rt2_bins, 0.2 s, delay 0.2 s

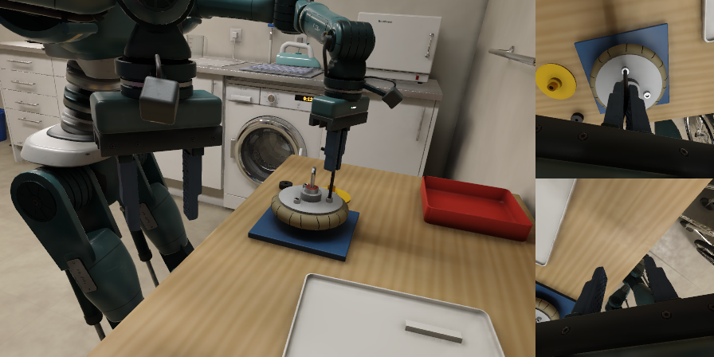R 307 -410 182, 0 0 -100, -77 -64 1, 49. L 483 -82 142, -1 -1 -100, -56 -83 1, 5. Base. Camera 463 -737 371, -14 91 -38, 98 17 6

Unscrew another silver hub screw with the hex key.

0 128 128 128 128 128 128 142 127 127 128 128 128 195 255 128 128 128
